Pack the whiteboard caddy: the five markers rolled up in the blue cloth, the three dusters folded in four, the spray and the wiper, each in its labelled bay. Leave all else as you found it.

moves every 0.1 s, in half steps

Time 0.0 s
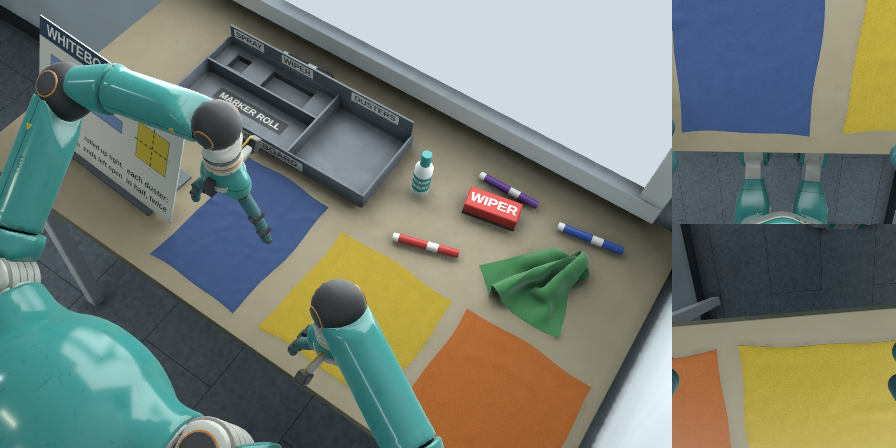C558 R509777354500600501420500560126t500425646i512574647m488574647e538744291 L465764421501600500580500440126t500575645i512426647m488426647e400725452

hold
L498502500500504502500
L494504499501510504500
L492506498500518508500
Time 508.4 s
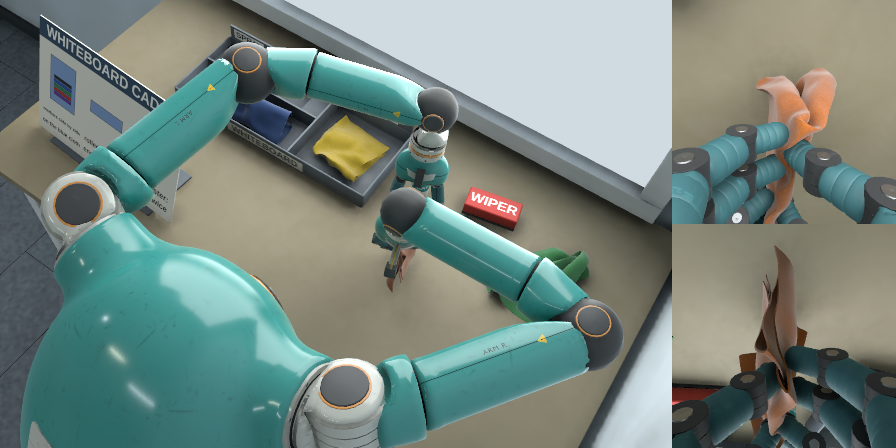C558 R540779415509593534403500525000t500492646i512509645m488508648e589720347 L544777432495598483597500475000t500509645i512495645m488494646e474712451

hold
hold
hold
hold
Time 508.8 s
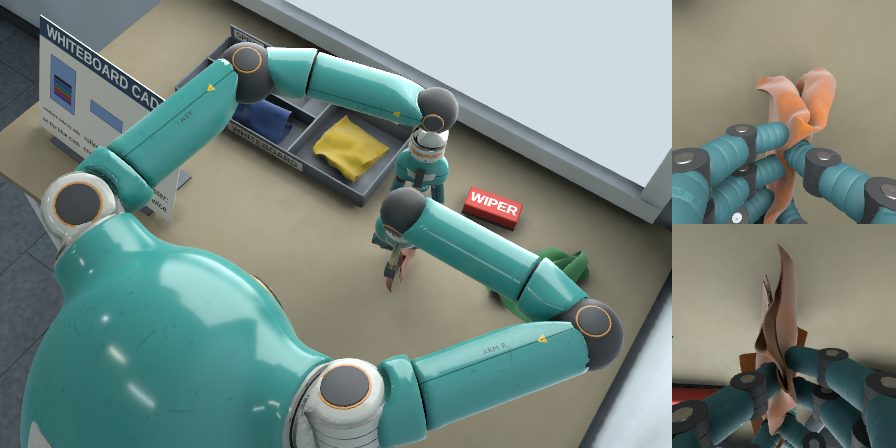C558 R540779415509593534403500525000t500492646i512509645m488508648e589720347 L544777432495598483597500475000t500509645i512495645m488494646e474712451

hold
hold
hold
hold
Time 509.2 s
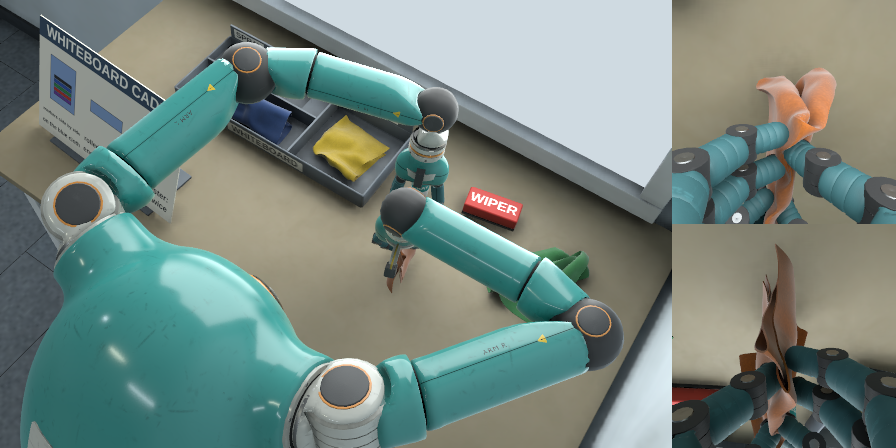C558 R540779415509593534403500525000t500492646i512509645m488508648e589720347 L544777432495598483597500475000t500509645i512495645m488494646e474712451

hold
hold
hold
hold
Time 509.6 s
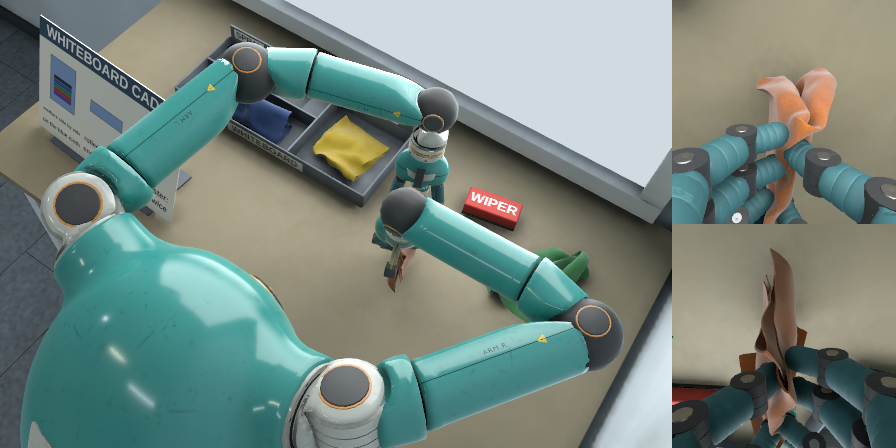C558 R540779415509593534403500525000t500492646i512509645m488508648e589720347 L544777432495598483597500475000t500509645i512495645m488494646e474712451

hold
hold
hold
hold
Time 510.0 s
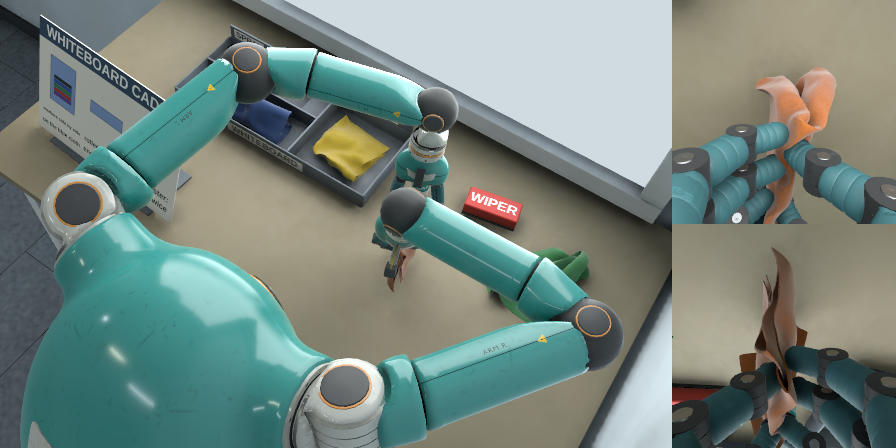C558 R540779415509593534403500525000t500492646i512509645m488508648e589720347 L544777432495598483597500475000t500509645i512495645m488494646e474712451

hold
hold
hold
hold
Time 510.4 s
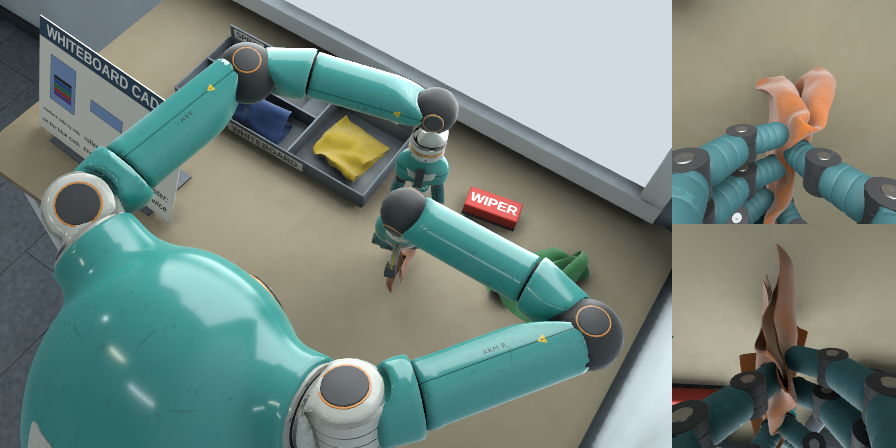C558 R540779415509593534403500525000t500492646i512509645m488508648e589720347 L544777432495598483597500475000t500509645i512495645m488494646e474712451

hold
hold
hold
hold
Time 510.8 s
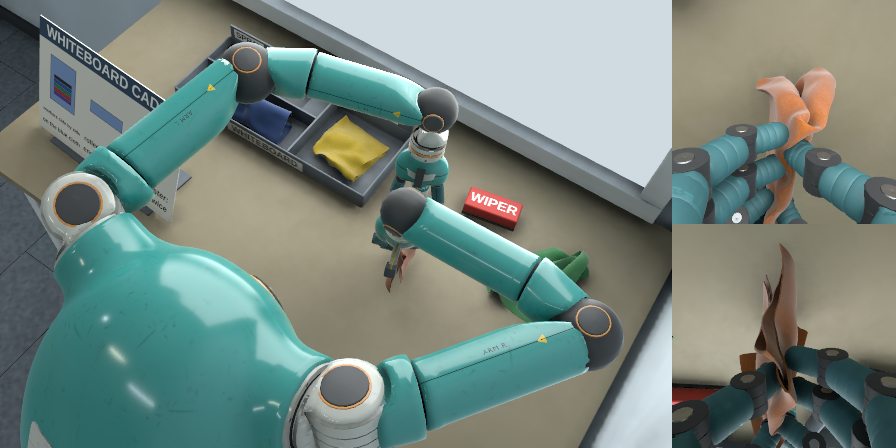C558 R540779415509593534403500525000t500492646i512509645m488508648e589720347 L544777432495598483597500475000t500509645i512495645m488494646e474712451

hold
hold
hold
Le499486496
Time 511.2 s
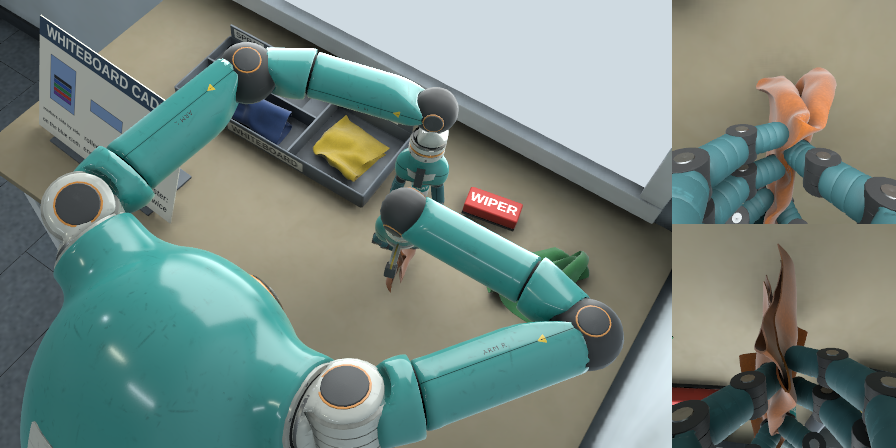C558 R540779415509593534403500525000t500492646i512509645m488508648e589720347 L544777432495598483597500475000t500509645i512495645m488494646e474712451

Le503468488
Le506460483
R500502498 L501502502e507462481
Le510462478
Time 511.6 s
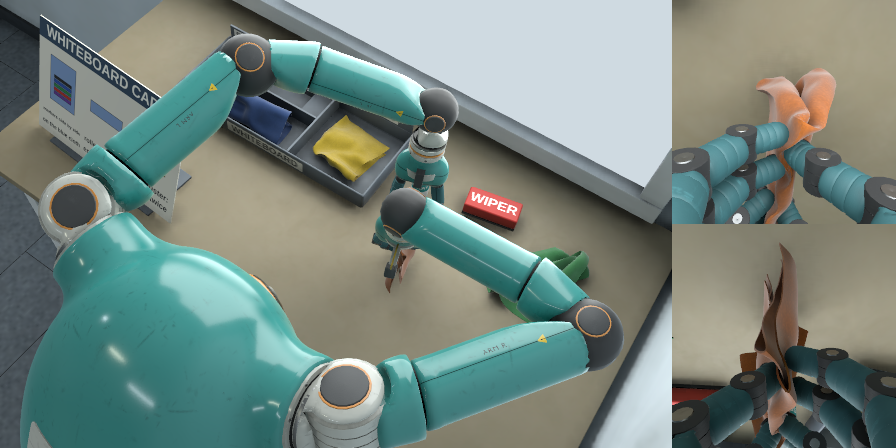C558 R540779415509593534403500525000t500492646i512509645m488508648e589720347 L544777432495598483597501474000t500509645i512495645m488494646e475704448

Le508460475
Le508464475
Le507474481
hold
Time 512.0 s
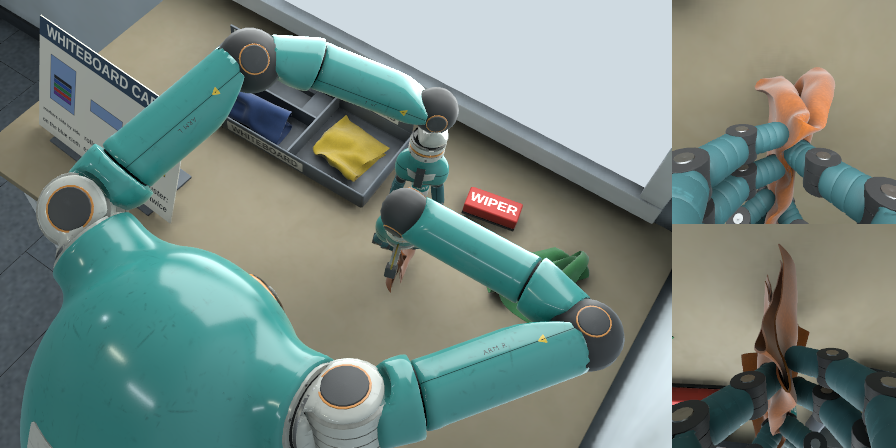C558 R540778415509593535403500525000t500492646i512509645m488508648e589720347 L544777432495598483597500474000t500509645i512495645m488494646e476697443

hold
hold
hold
hold
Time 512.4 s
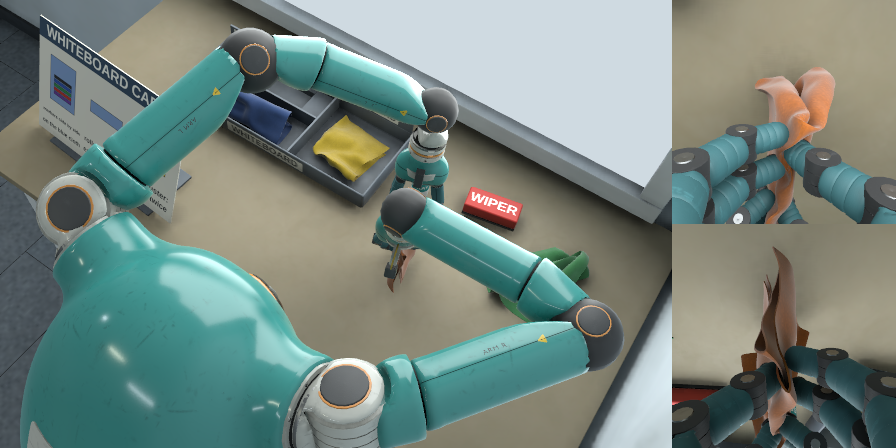C558 R540779415509593534403500525000t500492646i512509645m488508648e589720347 L544777432495598483597500474000t500509645i512495645m488494646e476697443

hold
R495496505500494498500 L491496510500492498500
R487492511500486498500 L481492518500484498500
R481488518500476498500 L469486527501476496500
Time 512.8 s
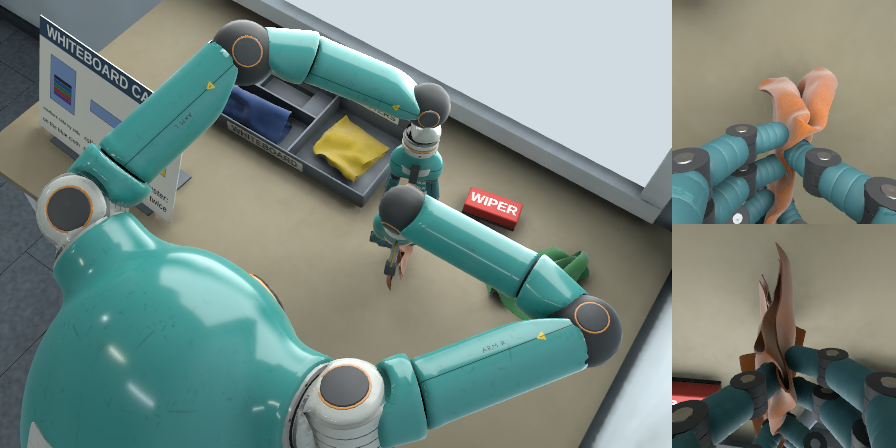C558 R538778417507593535402501518000t500492646i512509645m488508648e589719348 L541776434497598483598499482000t500509645i512495645m488494646e474695445

R477486525499468496500 L460484536501470496500e453460523
R476486531499466496500 L457482539501468496500
R477486535501466496500 L459482541501466496500
R478486540501466496500e487488530 L458482543501466496500
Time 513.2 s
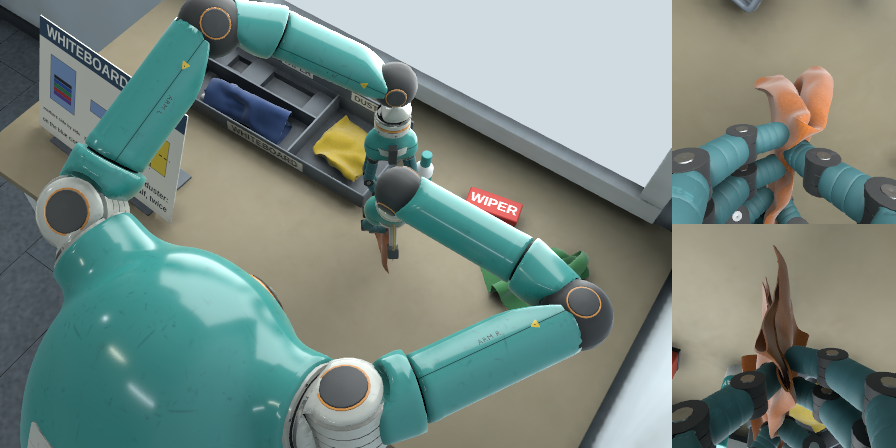C558 R533774424501593537400504493000t500492646i512509645m488508648e587719353 L532772442505598483600496507000t500509645i512495645m488494646e462686450

R477488542499466496500 L456486543501466496500
R478490546501466496500 L458488543501466496500
R480490549501466494500 L458490545501466496500
R480492549501468494500 L458492543501468496500
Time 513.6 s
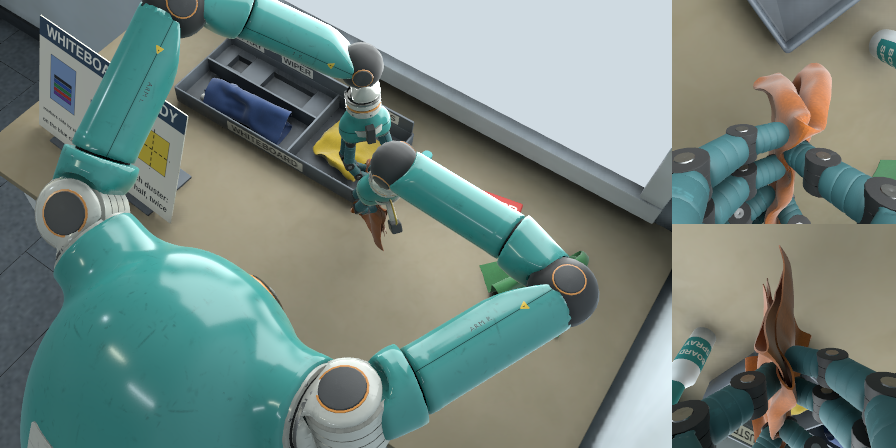C558 R528772435496593536405508468000t500492646i512509645m488508648e583717361 L523770451512598486595493532000t500509645i512495645m488494646e451681454

R479494552501466494500 L458492545501468494500e441490521
R477494558504468491500 L457496547502470490500e432496524
R475496566508470485500 L456498553505470487500e425504527
R475496576508472483500 L456498561508472485500e421512528
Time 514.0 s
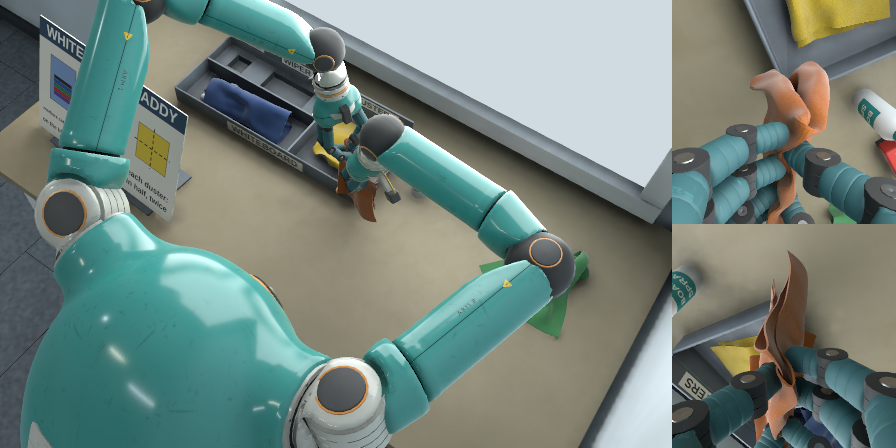C558 R523771448494592538416516448000t500493646i512508645m488508648e577718371 L514769462523597493584484552000t500509645i512495645m488494646e436680459

R475496584508472483500 L459498568508472483500e419520527
R478496587508472483500 L466498572508472483500e427520521
R483496586510472484500 L470500573510472486500e441514512
R492496582510470484500 L478500571510472486500e452518511
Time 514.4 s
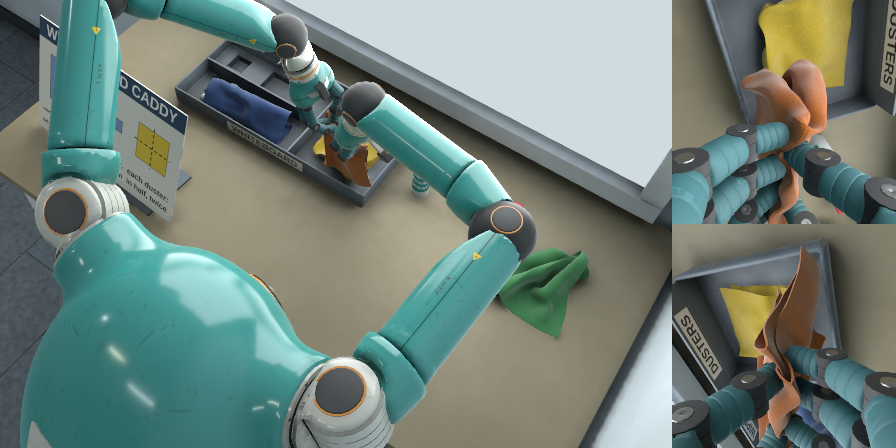C558 R519770467497591542432529433000t500493646i512508645m488508648e566717383 L506769478535594506568471567000t500509645i512495645m488494646e420684463

R502498577511472482500 L488500565508474483500e463518509
R511502571513478481500 L500502560513478482500e475518508
R519504564517486482500 L511504554517484482500e485518509
R527510558521490481500 L520512554519488480500
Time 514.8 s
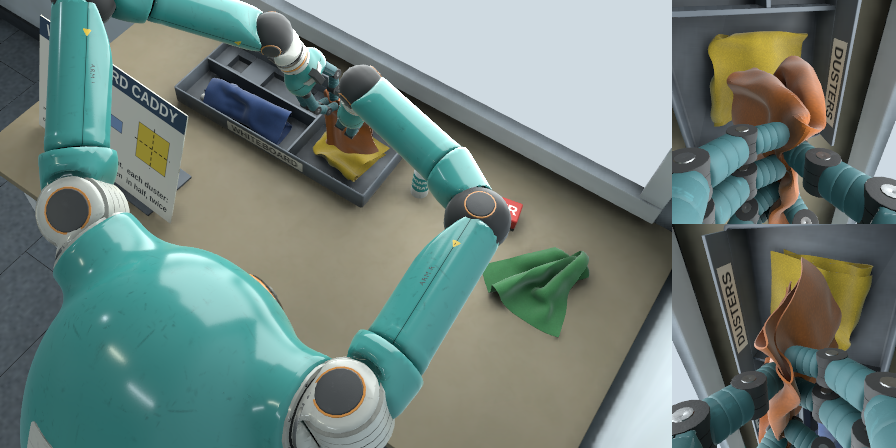C558 R521771483502586551448545427000t500493646i512508645m488507648e558718389 L507769492545587521553455572000t500509645i512495645m488495646e414688465

R530514555521492481500 L526518554521492481500e506520510
R526514544518496484500 L525520541516496483500e503530513
R521512532513498489500 L520514530514498487500
R513506515508500494500 L510506517
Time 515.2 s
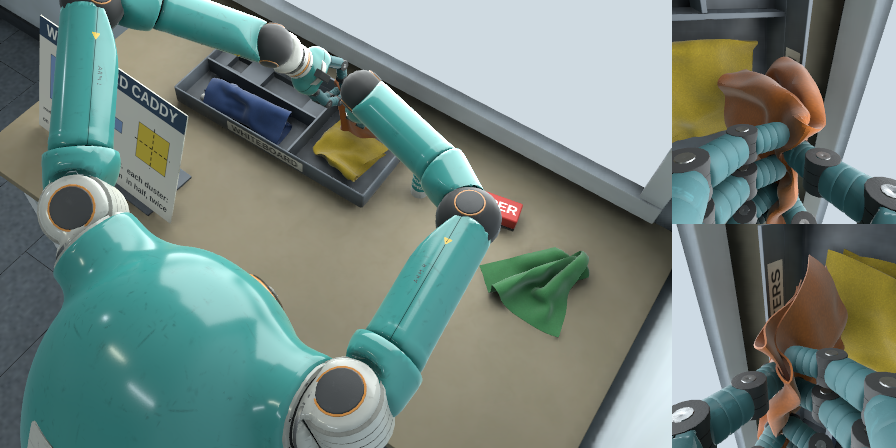C558 R527773491509579560455557432000t500493646i512508645m488507648e556721391 L512772500553578532545442568000t500509645i512495645m488495646e416693468

hold
hold
hold
L498502500
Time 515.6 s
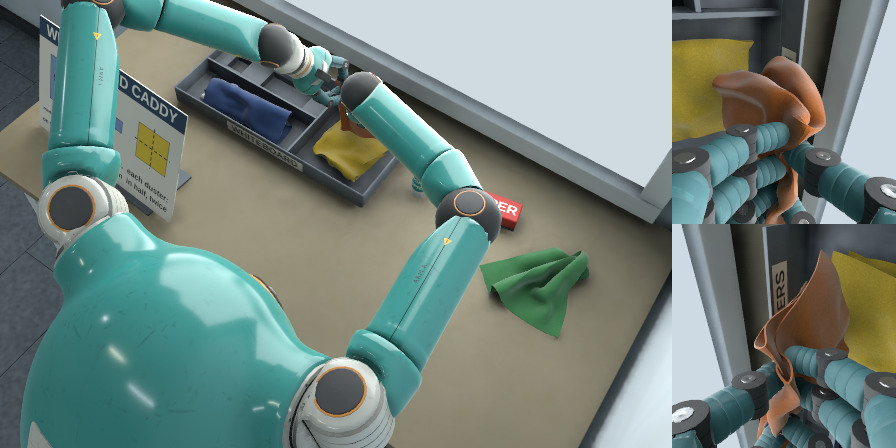C558 R527773491510579561455558432000t500493646i512508645m488507648e556721391 L512772501554578532545442568000t500509645i512495645m488495646e416693468

hold
R502500500
hold
hold
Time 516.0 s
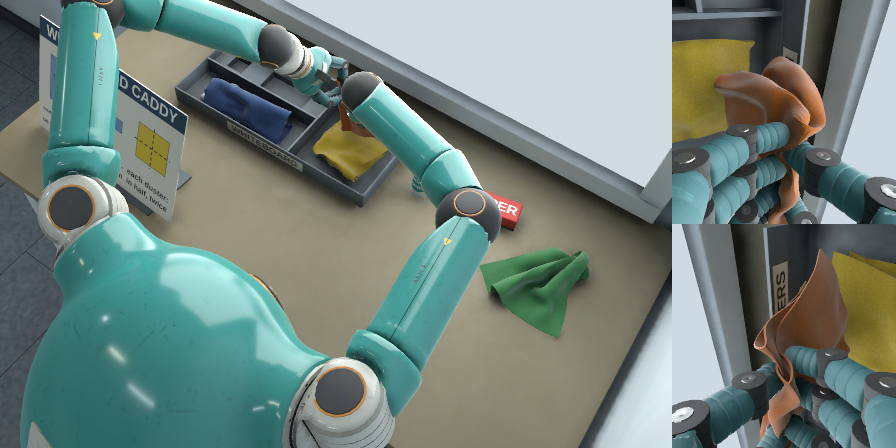C558 R527773492510579561455558432000t500493646i512508645m488507648e556721391 L512773501554578532545442568000t500509645i512495645m488495646e416693468

hold
hold
hold
hold
R500506500502498499500 L501506502502500499500
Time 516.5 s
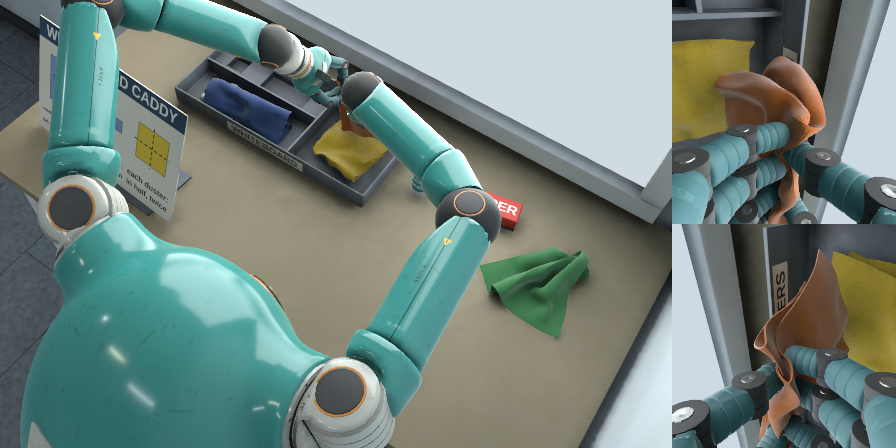C558 R527773492510579561455558432000t500493646i512508645m488507648e556721391 L512773501554578532545442568000t500509645i512495645m488495646e416693468

R501514502 L501514502503500497500
R505522505505500497500 L503522503503500495500
R505526505507500496500 L503524505505500495500
R503528505507500496500 L503528505505500495500
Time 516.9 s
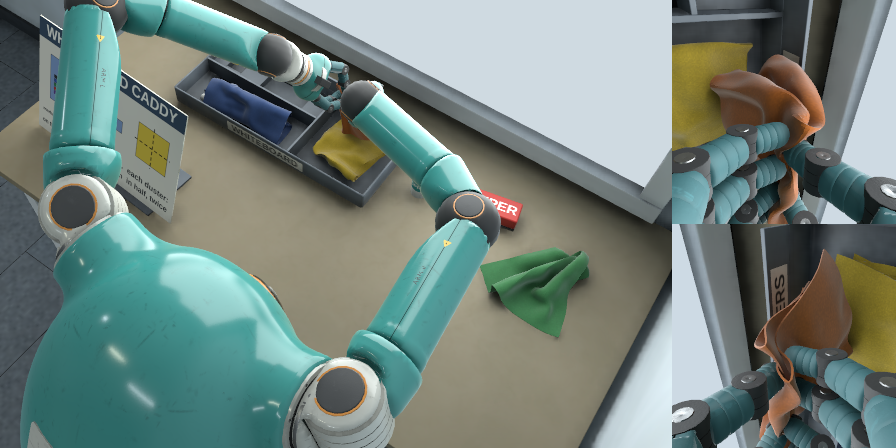C558 R528778492511576564457562434000t500493646i512508645m488507648e556724391 L513777502556576534543438566000t500509645i512495645m488495646e416697469

R503526505505500495500 L503528505505500497500
R503526505 L503526505e505516505
R503526503 L503524505e507512504
R502524500500500502500 L501524502e507512504
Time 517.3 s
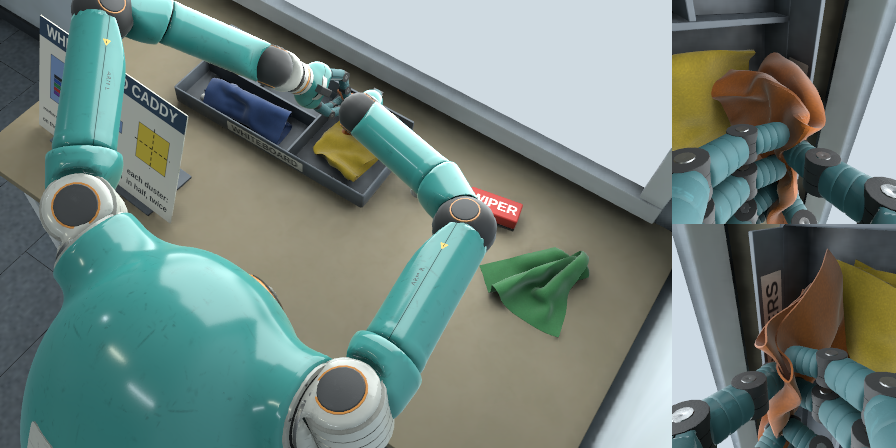C558 R528784493513574566458564436000t500493646i512508645m488507648e555728391 L514783503557574536543436564000t500509645i512495645m488495646e418701471

R500520500497500503500 L500522500e510508502
R497516495495500503500 L497518497495498503500e510502500
R491518487493500504500 L492516490492498506500
R488516481492500506500 L488514483492500506500
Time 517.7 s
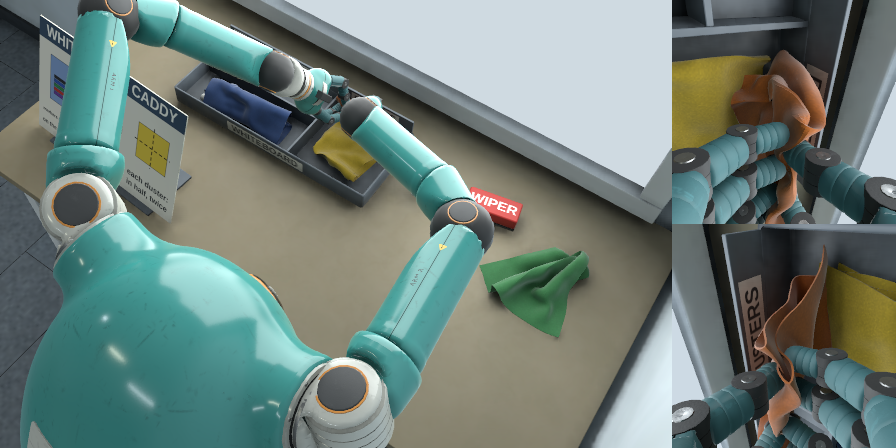C558 R528788492511577563456561433000t500493646i512508645m488507648e555730392 L513787502555576534543439567000t500509645i512495645m488495646e420702471

R485514478492500506500 L484514480492500506500
R485512478492500506500 L482512479490500506500
R485512478490500506500 L484512480490500506500
R487514478490500508500 L484512480490500506500
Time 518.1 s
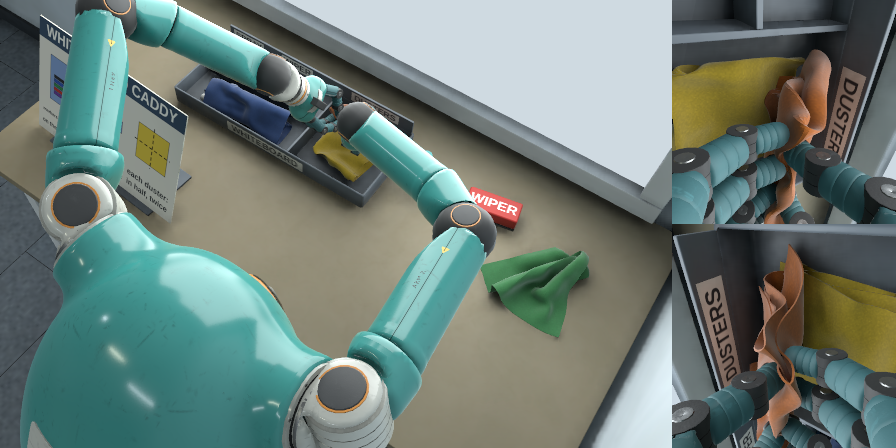C558 R524791487507581558454554430000t500493646i512508645m488507648e556731391 L510790497551581529546446570000t500509645i512495645m488495646e419701470

R487514478487500509500 L484514480490500508500
R488514481487500509500 L486512480489500510500e498504501
R488514481487500509500 L488512483487500511500
R488514481487500509500 L485514484487500511500
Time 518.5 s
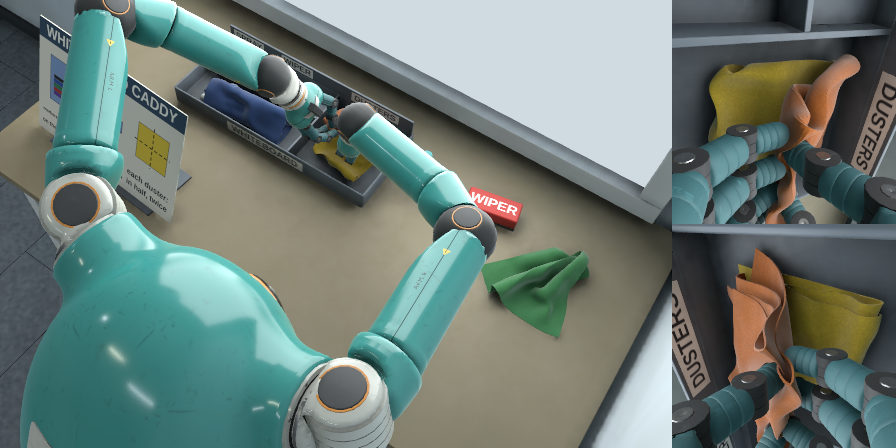C558 R521794483501586550450544425000t500493646i512508645m488507648e556732390 L507793492546586522549455575000t500509645i512495645m488495646e419701471

R488516483485500509500 L488516483487500509500
R491516485487500509500 L491516485487500509500
R493516488487500509500 L492516490487500509500
R495518488487500509500 L492518492487500509500
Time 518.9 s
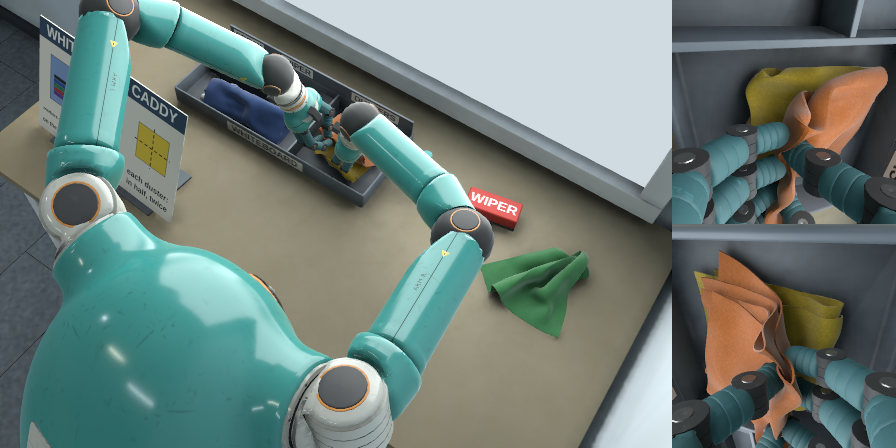C558 R519798479495591542447533422000t500493646i512508645m488507648e555734391 L504797489539591513552466578000t500509645i512495645m488494646e420702471

R494518490488500507500 L494518492487500509500t500476486
R496516493490500506500 L496514493490500508500
R499512496495500505500 L497510495493500504500
R499506498497500503500
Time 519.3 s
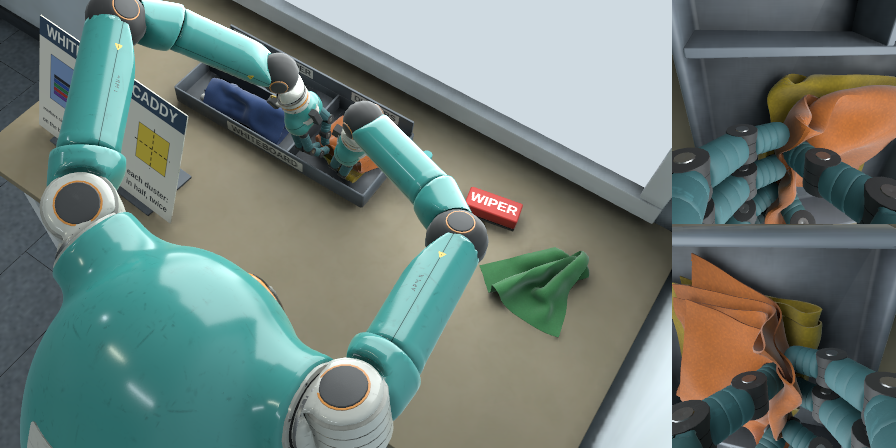C558 R517801478490593535446525420000t500493645i512508645m488507648e554736391 L503800487534594506554475580000t500509645i512495645m488494646e421705472

L500502500
hold
hold
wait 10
R502504500 L501504502500500502500
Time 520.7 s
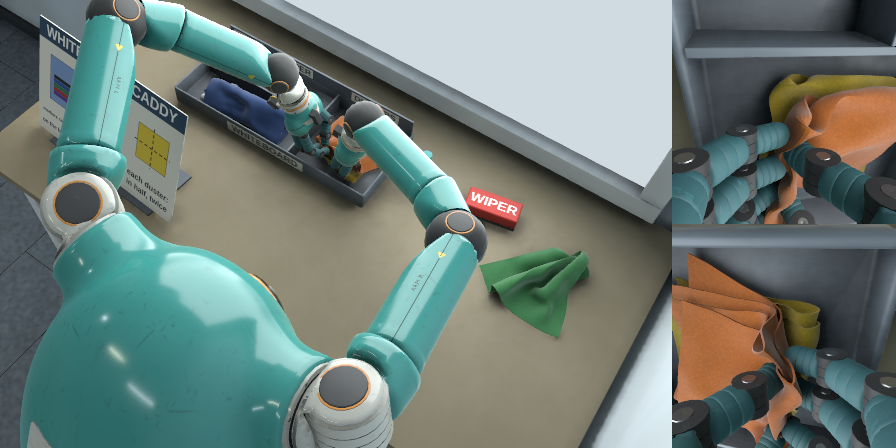C558 R517802478490593535446524420000t500493645i512508645m488507648e554736391 L503800487534594505554476581000t500509645i512495645m488494646e421705472

R503506503498500501500 L503508505497500503500
R505508505497500503500 L502510507
R505508505497500503500 L502508507498500501500
R505508503 L505508505
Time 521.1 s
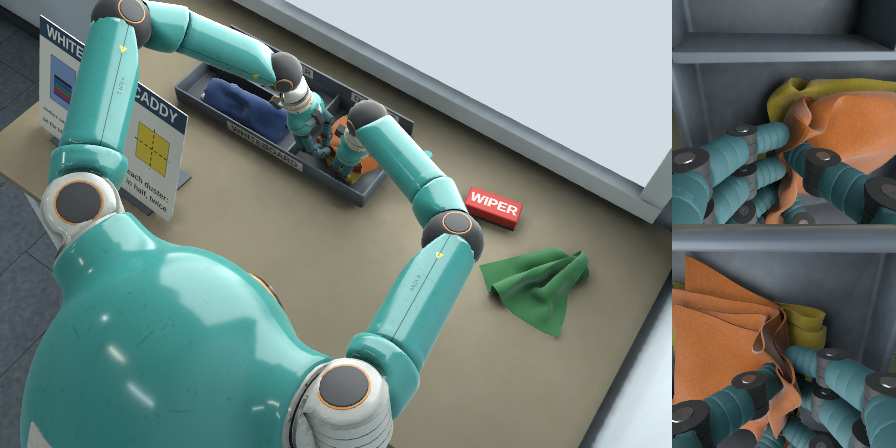C558 R518803479488594533445522419000t500493645i512508645m488507648e552738392 L504802488533594504555478581000t500509645i512495645m488494646e423707472

R503508503498500501500 L503508505498498501500
R501504502
hold
L500500500
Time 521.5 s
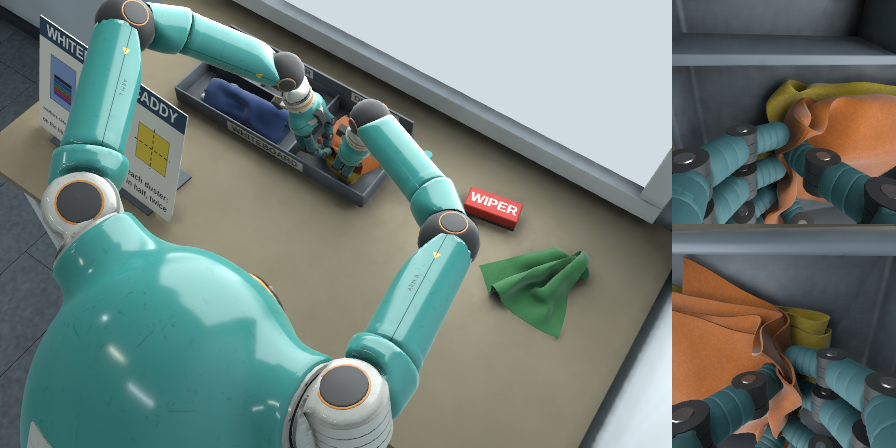C558 R519804479487594532445520419000t500493645i512508645m488507648e551738392 L504803489532595503554479582000t500509645i512495645m488494646e424708472

hold
Rt500525484 Li500516491
Rt500518490i500489495m500482491 Lt500483490i500511494m500513493
Rt500503497i500499499m500496496 Lt500496497i500499499m500500498
Rt500492500i500506501m500506498 Lt500506500i500491501m500492500
Rt500490500i500507501m500508498 Lt500508502i500490502m500491501
